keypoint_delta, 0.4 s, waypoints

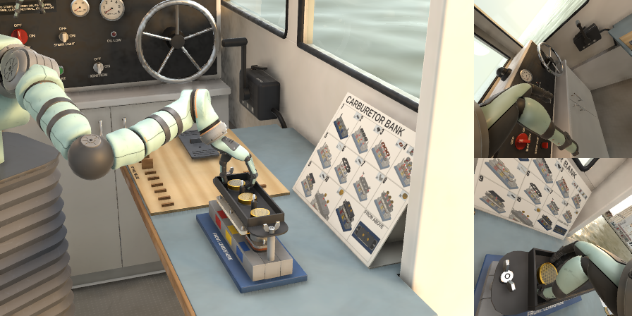R 1 652 1411, -1 100 2, 93 1 -36, 46, tips 13 10 105, 18 68 105, 3 69 105. L -669 403 2165, 0 100 0, -63 0 -78, 81, tips 13 10 103, 18 -89 104, 3 -89 105. Base. Camera 786, 0 39 92, 100 0 0

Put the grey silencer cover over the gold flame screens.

R499469508489501503510501497t500495500i500507500m500505500 L500500500
